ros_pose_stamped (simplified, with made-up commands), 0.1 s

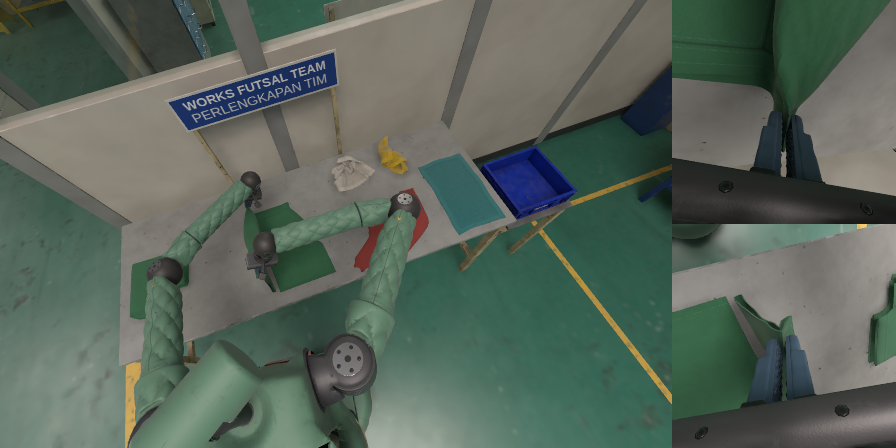R 537 -11 1069, 1 42 -91, 1 91 42, 6. L 955 -3 948, 13 38 -92, -5 93 38, 6. Base. Camera 45 -273 2160, 46 -8 -88, -33 -94 -9
right_pose: {position: {x: 0.5370, y: -0.0109, z: 1.0689}, orientation: {x: 0.003, y: 0.976, z: 0.217, w: 0.002}}
right_gripper: {position: 0.0060}
left_pose: {position: {x: 0.9548, y: -0.0026, z: 0.9480}, orientation: {x: -0.011, y: 0.979, z: 0.193, w: 0.069}}
left_gripper: {position: 0.0065}
base: {forward: 0.0000, left: 0.0000, turn_left: 0.000}

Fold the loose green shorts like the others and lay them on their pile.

right_pose: {position: {x: 0.5372, y: -0.0234, z: 1.0576}, orientation: {x: 0.004, y: 0.975, z: 0.221, w: -0.001}}
right_gripper: {position: 0.0072}
left_pose: {position: {x: 0.9552, y: -0.0076, z: 0.9453}, orientation: {x: -0.011, y: 0.979, z: 0.193, w: 0.069}}
left_gripper: {position: 0.0074}
base: {forward: 0.0000, left: 0.0002, turn_left: 0.000}
